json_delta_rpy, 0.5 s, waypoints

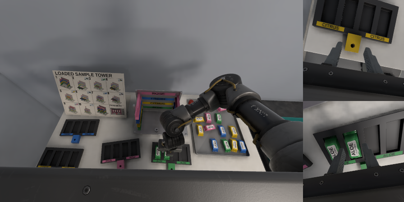R 285 -84 47, 0 1 -100, -5 -100 -1, 40. L 144 512 53, 50 -1 -86, -2 -100 0, 50. Base. Head 1 56. Camera 121 2 771, 56 1 -83, 2 -100 0

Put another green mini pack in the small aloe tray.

{"right": {"position": {"x": -16.4, "y": -78.8, "z": 31.8}, "rotation": {"roll": -0.1, "pitch": 0.0, "yaw": -27.3}, "grip": 0.39}, "left": {"position": {"x": 0.0, "y": -0.2, "z": 0.1}}}
